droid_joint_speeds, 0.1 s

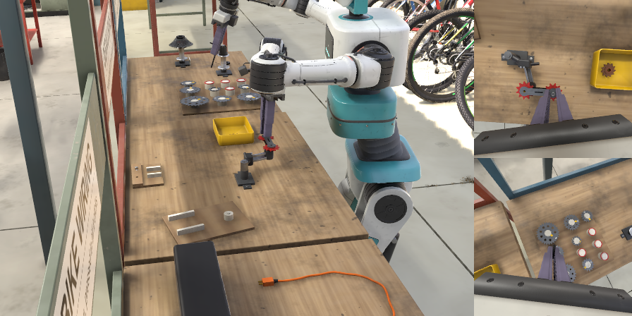R joints 101 68 -83 94 -100 94 -136, 526 -443 215, 32 -13 -94, -35 -94 2, 4. L joints 96 27 -93 124 -90 89 120, 336 73 96, 7 3 -100, 40 -92 0, 16. Torso joints 376. Base. Camera 346 1775 799, 4 -91 -42, -100 -4 -2

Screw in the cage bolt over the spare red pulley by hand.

[0.00, 0.00, 0.00, 0.00, 0.00, 0.00, 0.00, 1.00, -0.02, -0.01, 0.01, -0.10, 0.12, -0.02, 1.84, 0.88, -0.001, 0.000, 0.000, 0.00]
